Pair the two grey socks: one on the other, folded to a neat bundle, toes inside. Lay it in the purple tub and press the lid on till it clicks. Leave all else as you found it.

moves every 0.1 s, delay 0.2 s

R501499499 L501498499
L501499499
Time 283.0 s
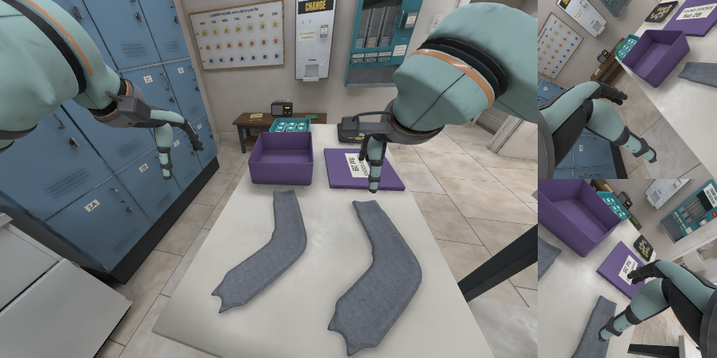C539 R546549317500600500526500597081t513490603i518589604m503590605e602512252 L459539322500600500474500403081t513510603i518411604m503410605e388526279 E515521

R500499499
R500499499e499498501 Le500497499
Re499496500 L500499498e499494498
R500499498e499495499 L500499498e498493497
Re499495499 Le498492497
R501501499e499494499 Le499492498
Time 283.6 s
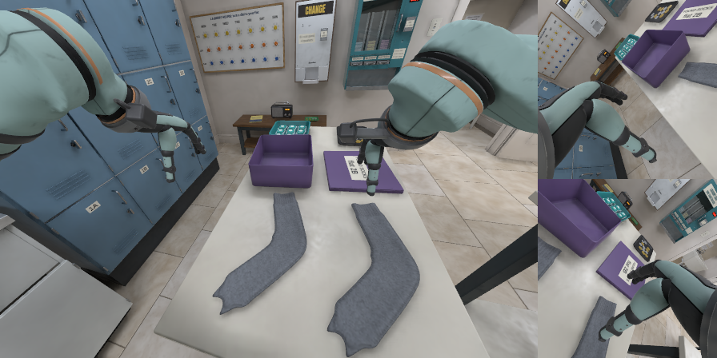C537 R546553320500600500526500597081t513490603i518589604m503590605e602513253 L459543325500600500474500403081t513510603i518411604m503410605e388528279 E515521

Re498491498 Le499489497
Re498492499 Le499490497
Re497491498 Le498489496
R501500499e497491498 L501500499e499489497
Re498493498 Le499490498
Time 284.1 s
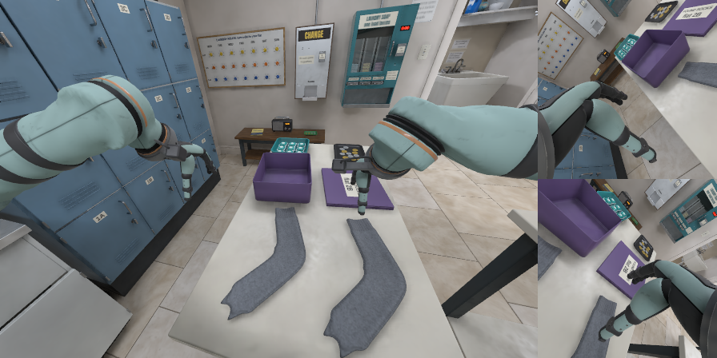C534 R549566326500600500526500596081t513490603i518589604m503590605e603520259 L462555332500600500474500404081t513510603i518411604m503410605e388534284 E515521

Re497492498 Le500490497
Re496490498 Le500490497
Re496490498 L500499498e499490496
Re496491498 Le500490497
R500499499e496492498 Le501491498
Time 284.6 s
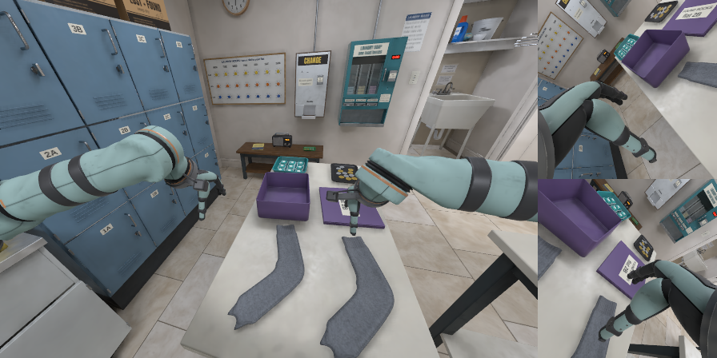C531 R551581334500600500527500596081t513490603i518589604m503590605e604529264 L464570340500600500473500404081t513510603i518411604m503410605e390542289 E515521

Re496492498 Le501491498
R501499499e496492498 L500498499e501491497
R501499498e496492498 Le501492498
R500498498e496493499 Le501493498
Re497496499 L501498498e502495499
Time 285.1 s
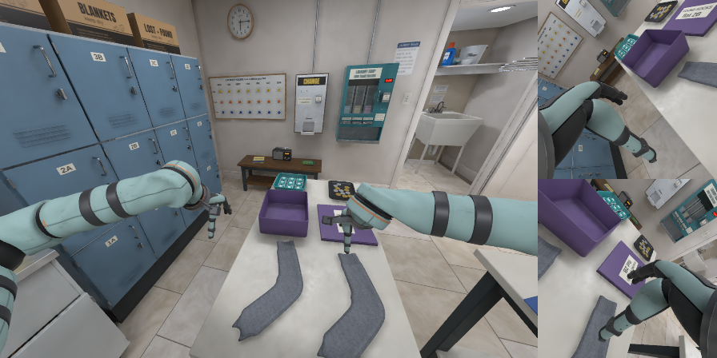C528 R553595341500600500527500596081t513490603i518589604m503590605e603537270 L466584347500600500473500404081t513510603i518411604m503410605e391550294 E515521

R501498499e498497499 Le502496499
Re498496499
hold
R500497499 L500497499
hold
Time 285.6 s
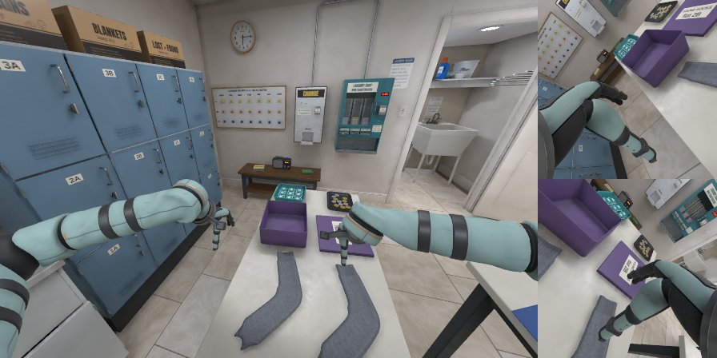C526 R554603344500600500527500596081t513490603i518589604m503590605e603543273 L467592350500600500473500404081t513510603i518411604m503410605e393555297 E515521

hold
hold
R501497498
B499503496
B496507491
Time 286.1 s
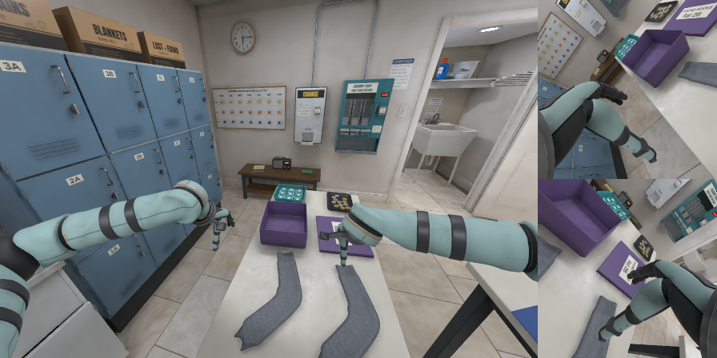C526 R554602344500600500527500596081t513490603i518589604m503590605e603542273 L467591350500600500473500404081t513510603i518411604m503410605e392555297 E515521

B496508489
hold
B499502498
B499502498
B499502497
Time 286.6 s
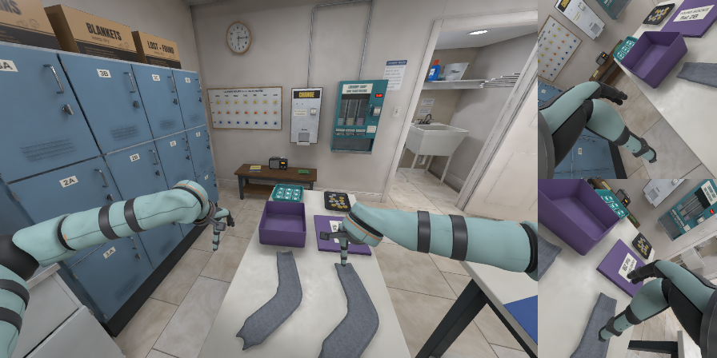C526 R555602344500600500527500596081t513490603i518589604m503590605e604542273 L467591350500600500473500404081t513510603i518411604m503410605e394555297 E515521

B499503496
B498504495
B497505493
B497506492
B497507492
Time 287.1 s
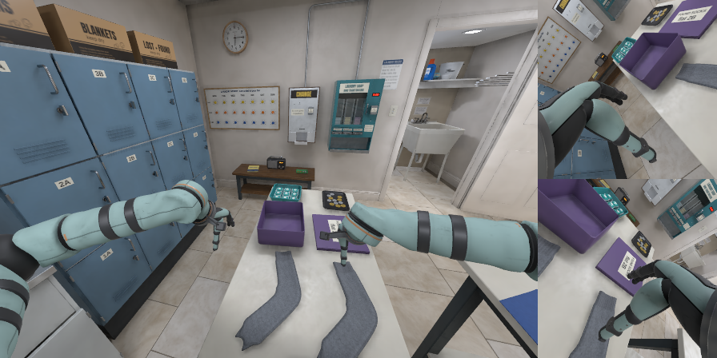C526 R554602344500600500527500596081t513490603i518589604m503590605e604542273 L467591350500600500473500404081t513510603i518411604m503410605e393555296 E515521

B497507491
B496507490
B496508489
B496509488
L500498498 B496509488
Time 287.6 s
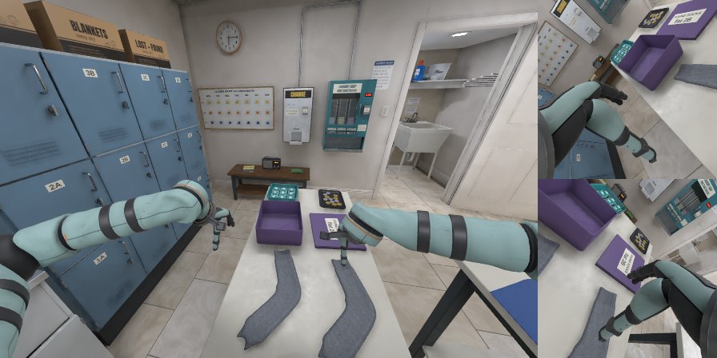C526 R554602344500600500527500596081t513490603i518589604m503590605e603542273 L467591350500600500473500404081t513510603i518411604m503410605e392555297 E515521

B495509488
B495509488
B496510488
B496510488
B495509488
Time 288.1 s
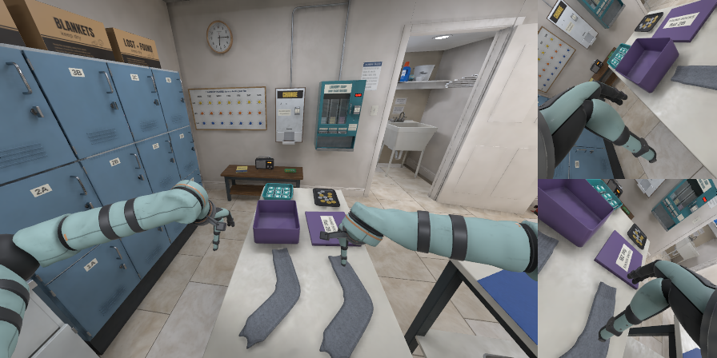C526 R554602344500600500527500596081t513490603i518589604m503590605e603542273 L467591350500600500473500404081t513510603i518411604m503410605e393555297 E515521

B495509488
B496509488
B496508489
B496508490
B497508490
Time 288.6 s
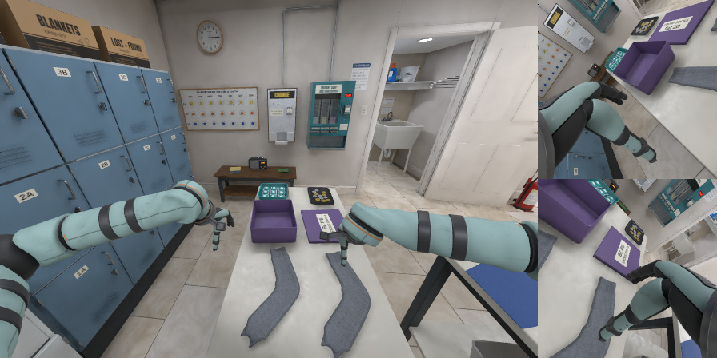C526 R554602344500600500527500596081t513490603i518589604m503590605e604542273 L467591350500600500473500404081t513510603i518411604m503410605e393555297 E515521

B497507491
B497506492
B497505493
B498504494
B498504495
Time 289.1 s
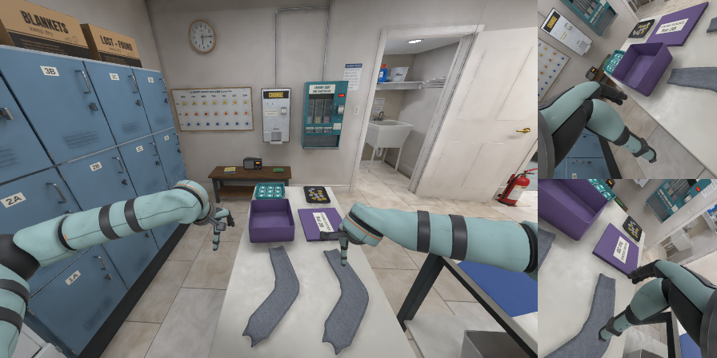C526 R554602344500600500527500596081t513490603i518589604m503590605e604542273 L467591350500600500473500404081t513510603i518411604m503410605e393555297 E515521

B499503496
B499502497
hold
hold
hold
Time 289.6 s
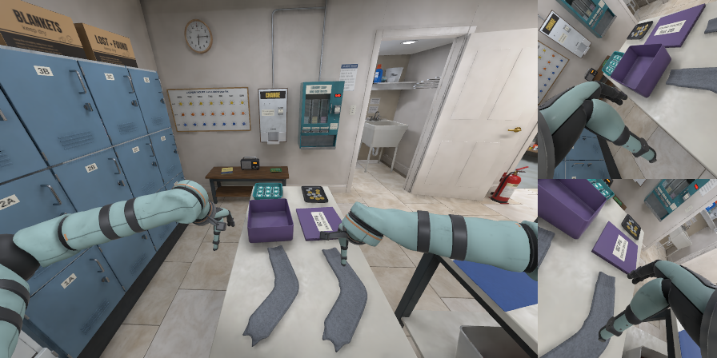C526 R554602344500600500527500596081t513490603i518589604m503590605e604542273 L467591350500600500473500404081t513510603i518411604m503410605e393555297 E515521

B500501499
hold
B499501498
B499501498
B499502497
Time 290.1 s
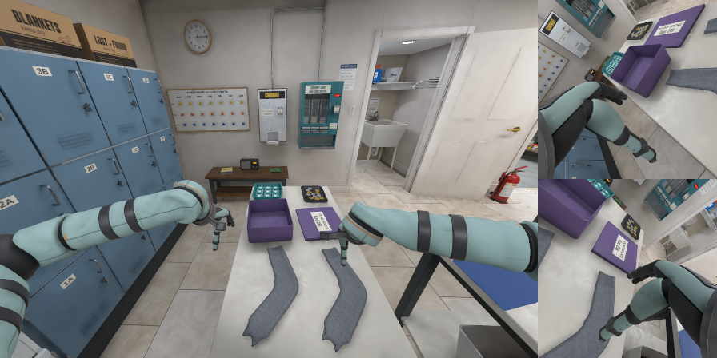C526 R554602344500600500527500596081t513490603i518589604m503590605e603542272 L467591350500600500473500404081t513510603i518411604m503410605e393555297 E515521

B499502497
B499503497
B499503497
B498503496
B498503495
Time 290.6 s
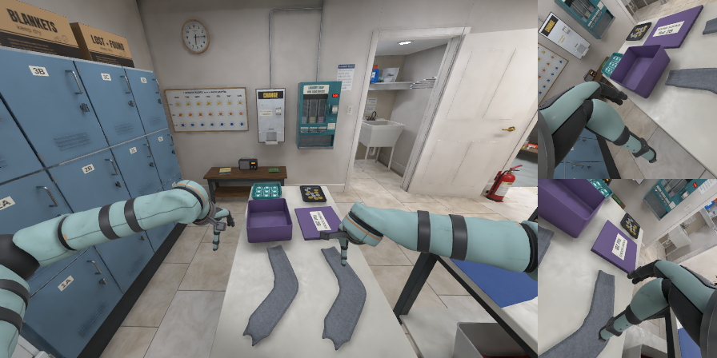C526 R554602344500600500527500596081t513490603i518589604m503590605e603542273 L467591350500600500473500404081t513510603i518411604m503410605e393555297 E515521

B498504495
B498504495
B498504495
B498504495
B498504495
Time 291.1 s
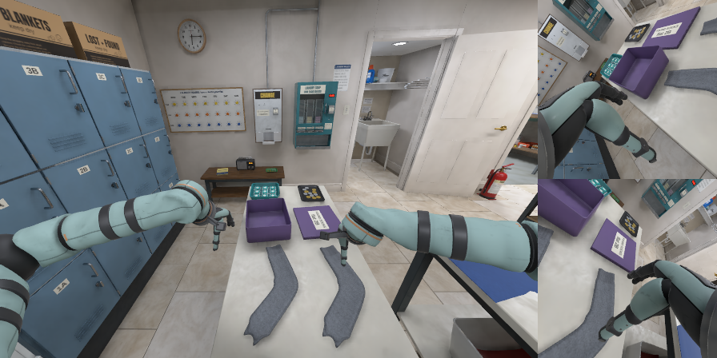C526 R554602344500600500527500596081t513490603i518589604m503590605e603542273 L467591350500600500473500404081t513510603i518411604m503410605e393555297 E515521

B498504494
B498504494
B498505494
B498505494
B498505494
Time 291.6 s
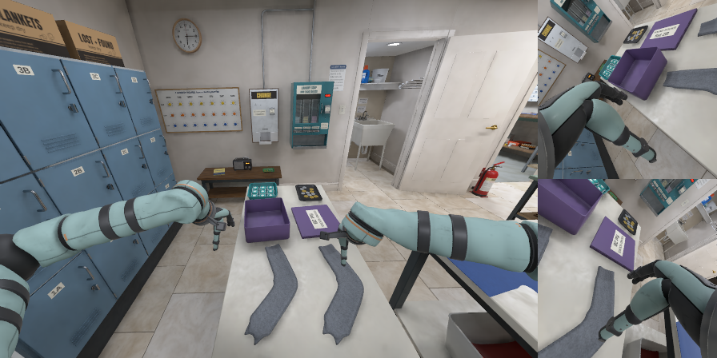C526 R554602344500600500527500596081t513490603i518589604m503590605e603542273 L467591350500600500473500404081t513510603i518411604m503410605e392555297 E515521

B498505494
B497505493
B497504493
B498504494
B501499502
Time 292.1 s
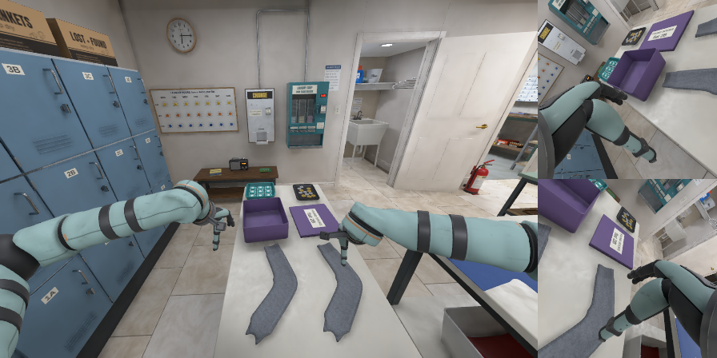C526 R554602344500600500527500596081t513490603i518589604m503590605e604542272 L467591350500600500473500404081t513510603i518411604m503410605e393555297 E515521

hold
hold
hold
hold
hold
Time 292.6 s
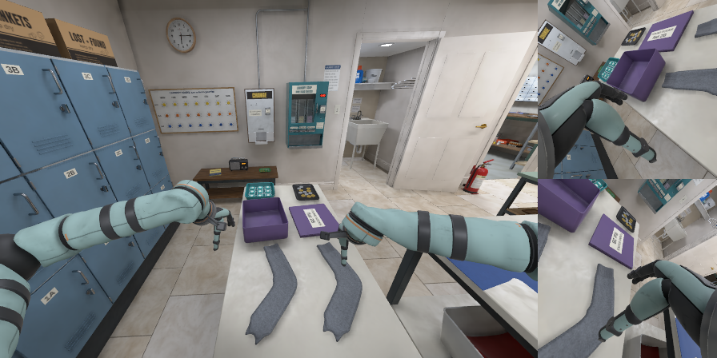C526 R554602344500600500527500596081t513490603i518589604m503590605e603542272 L467591350500600500473500404081t513510603i518411604m503410605e392555297 E515521

hold
hold
hold
hold
hold
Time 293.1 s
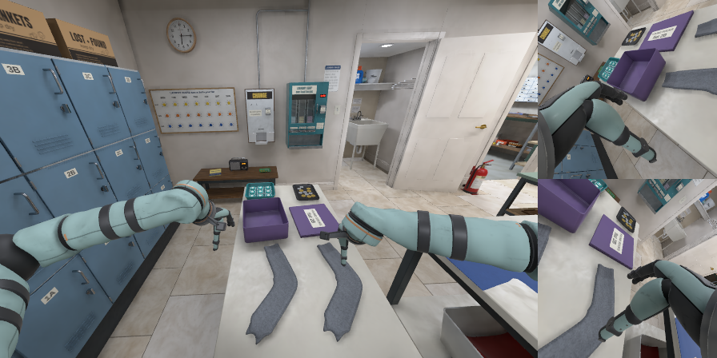C526 R554602344500600500527500596081t513490603i518589604m503590605e603542273 L467591350500600500473500404081t513510603i518411604m503410605e393555297 E515521

hold
hold
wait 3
B501498503
B502496506
B502495506
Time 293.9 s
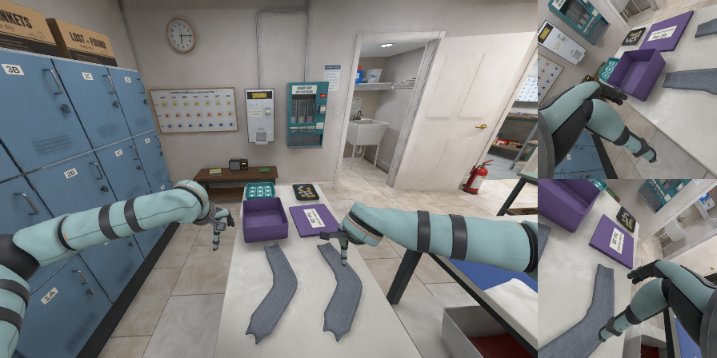C526 R554602344500600500527500596081t513490603i518589604m503590605e604542273 L467591350500600500473500404081t513510603i518411604m503410605e393555297 E515521

B502496504
B500502499 E504502
E522511
E551526
E584543
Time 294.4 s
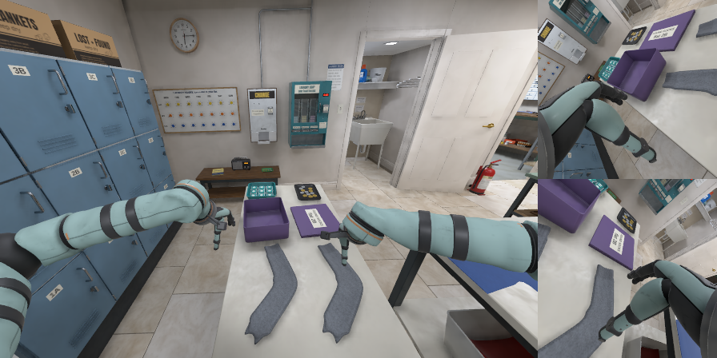C527 R557602343500600500529500596081t513490603i518589604m503590605e604542270 L470591351500600500471500404081t513510603i518411604m503410605e393555300 E517521

E613559
E634570
E645576
E646575
E635569
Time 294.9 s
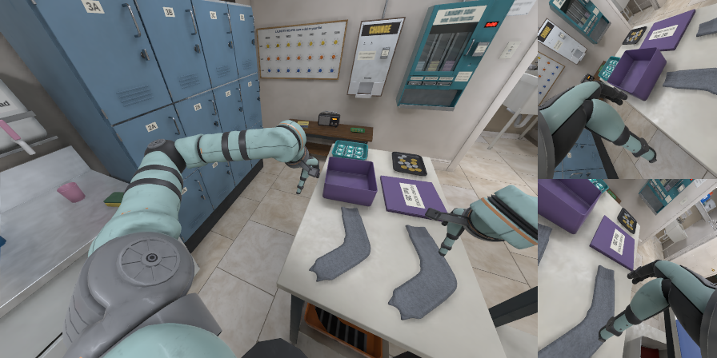C543 R615595294500600500578500562081t513490603i518589604m503590605e613536207 L548584350500600500422500438081t513510603i518411604m503410605e456548351 E551539

E613558
E582543
E547525
hold
hold
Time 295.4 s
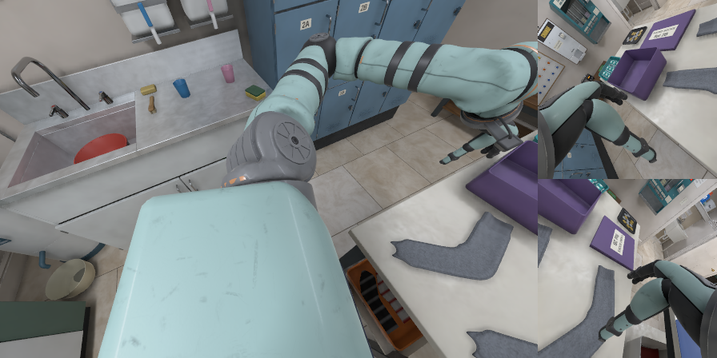C557 R634590226500600500600500509081t513490603i518589604m503590605e585531155 L608580310500600500400500491081t513510603i518411604m503410605e532543360 E584557

hold
hold
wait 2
E498499
E483496
E458492
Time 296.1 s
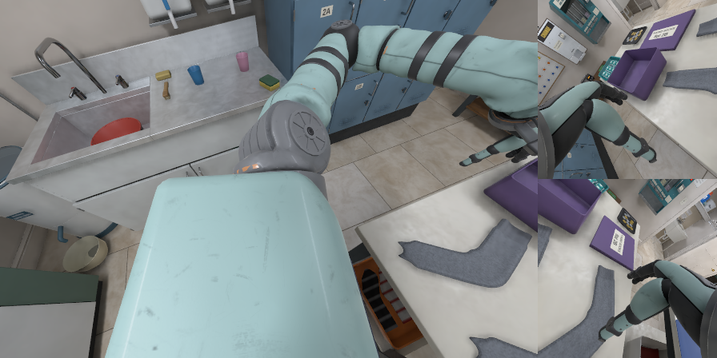C558 R634590223500600500600500507081t513490603i518589604m503590605e583530153 L610579307500600500400500493081t513510603i518411604m503410605e535543360 E586557

E426486
E396479
E371474
E354471
E347469
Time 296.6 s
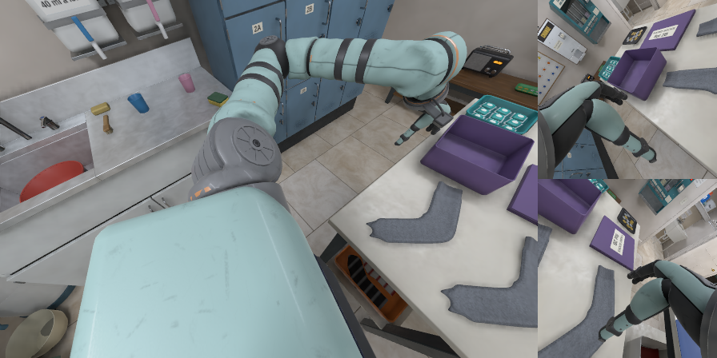C555 R626591276500600500588500547081t513490603i518589604m503590605e608531191 L570580343500600500412500453081t513510603i518411604m503410605e481544361 E562553

E349470
E362472
E383477
E411482
E445489
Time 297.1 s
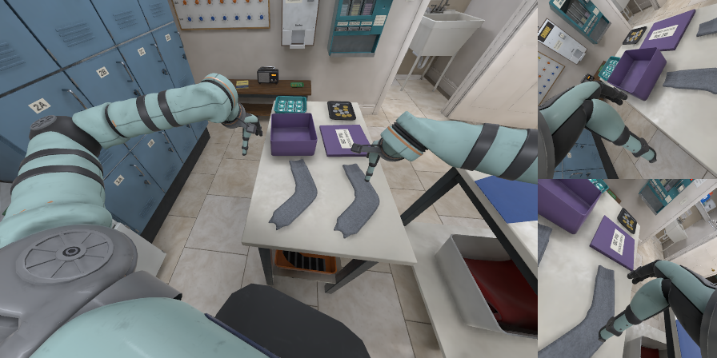C549 R557593348500600500529500596081t513490603i518589604m503590605e605533275 L470582356500600500471500404081t513510603i518411604m503410605e395546304 E517543

hold
hold
hold
hold
hold
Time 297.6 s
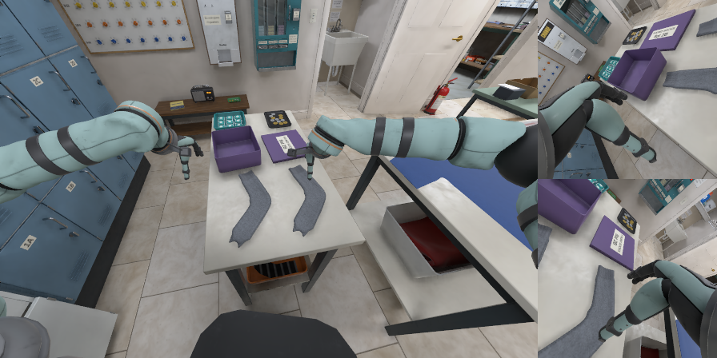C547 R534594355500600500511500599081t513490603i518589604m503590605e594534293 L447583347500600500489500401081t513510603i518411604m503410605e382546282 E506541

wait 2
B499505499
B499517499
B499531500
B499542500
B499552500
B499558500
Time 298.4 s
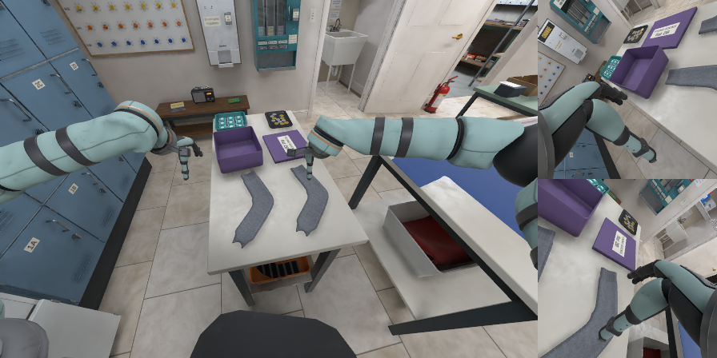C547 R532594356499600500510500599081t513490603i518589604m503590605e588534294 L445582347499600500489500401081t513510603i518411604m503410605e376546282 E506541

B499560499
B499558499
B499553500
B499545500
B499534500
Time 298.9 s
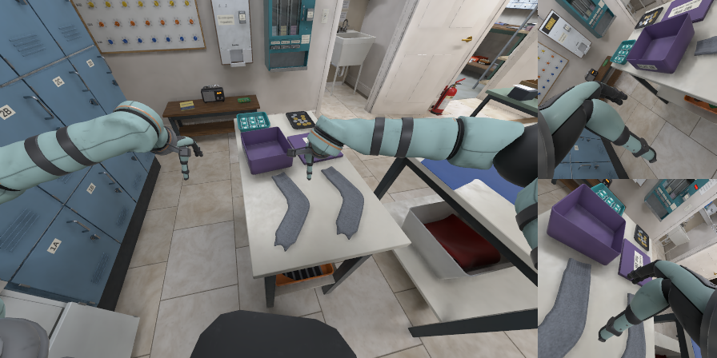C547 R534594355500600500511500599081t513490603i518589604m503590605e592534293 L447583347500600500489500401081t513510603i518411604m503410605e380546282 E506541

B499521500
B500509499
B500503495
B500504489
B500508481
